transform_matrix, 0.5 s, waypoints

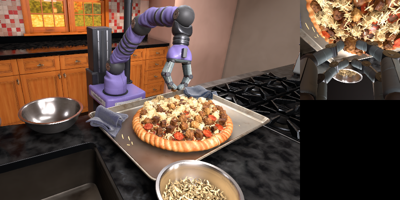R 697 -92 198, 24 -22 -95, 41 90 -11, 18, tips 18 -16 146, 18 17 146, -18 10 144, -18 -10 144. Camera 1247 -636 488, -72 56 -42, 59 81 7
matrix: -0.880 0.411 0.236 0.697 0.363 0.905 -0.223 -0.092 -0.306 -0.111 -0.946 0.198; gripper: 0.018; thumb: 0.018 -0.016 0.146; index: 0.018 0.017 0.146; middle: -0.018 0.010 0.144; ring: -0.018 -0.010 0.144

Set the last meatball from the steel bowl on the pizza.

matrix: -0.883 0.404 0.239 0.729 0.355 0.908 -0.222 0.001 -0.307 -0.111 -0.945 0.148; gripper: 0.003; thumb: 0.018 -0.011 0.144; index: 0.018 0.010 0.143; middle: -0.018 0.009 0.143
